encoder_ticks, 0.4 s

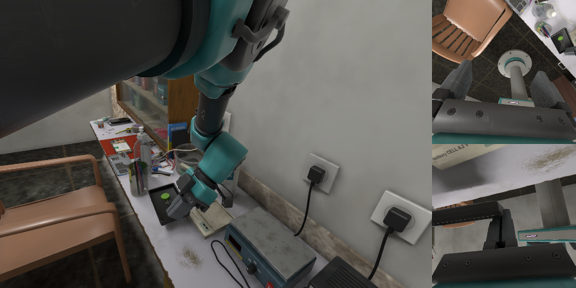R joints -5 71 75 11 68 41, 611 -84 76, -54 40 -74, -60 -80 1, 1. L joints -6 33 83 -22 68 15, 676 302 443, 0 0 -100, 0 -100 0, 94. Camera 269 -307 461, 84 34 -43, 42 -90 10
1991,2852,2896,2168,2819,2519,1,1983,2426,2987,1802,2819,2214,94

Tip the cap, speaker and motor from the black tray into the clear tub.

1954,2863,2804,2061,2914,2511,0,1983,2426,2988,1802,2819,2214,94
